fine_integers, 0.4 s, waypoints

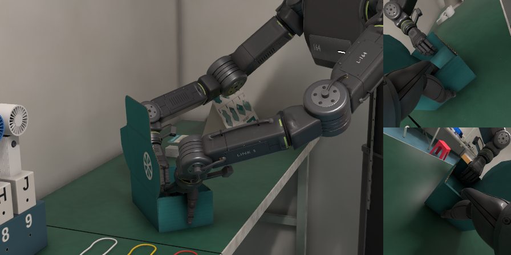R 549 -122 824, 1 1 -100, 2 100 1, 4, tips 14 39 105, 18 54 104, 3 57 103, -10 60 101, -22 63 92. L 552 94 825, 0 0 -100, 1 100 0, 6, tips 13 -24 105, 17 -41 102, 4 -44 103, -10 -42 101, -23 -45 92. Base. Camera 993 1356 1369, -33 -91 -24, -94 34 -1
54850,-12183,82415,259,31336,169,402,1382,3931,10478,1783,5444,10380,325,5742,10309,-1022,6026,10134,-2247,6277,9190,55230,9388,82478,136,31409,67,565,1298,-2412,10455,1726,-4066,10220,408,-4410,10277,-979,-4241,10140,-2288,-4547,9155,0,0,0

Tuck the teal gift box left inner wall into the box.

54985,-11725,82448,295,31347,324,1180,1362,3545,10368,1782,6162,10438,322,6337,10362,-1024,6612,10137,-2242,6873,9191,55252,9070,82171,296,31353,12,1244,1316,-2175,10368,1831,-4804,10258,407,-5041,10322,-979,-4906,10138,-2278,-5132,9153,15,-19,7
